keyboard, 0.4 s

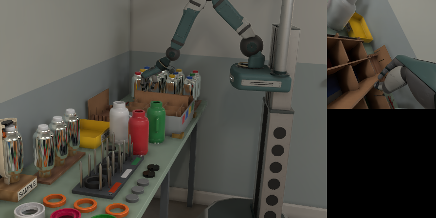R -66 523 2205, -7 97 23, -99 -5 -12, 3, tips 14 33 124, 16 59 125, 6 44 74. Base. Camera 689, 1 27 96, 100 -4 0

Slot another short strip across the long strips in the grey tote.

> f1 index 0 1 0
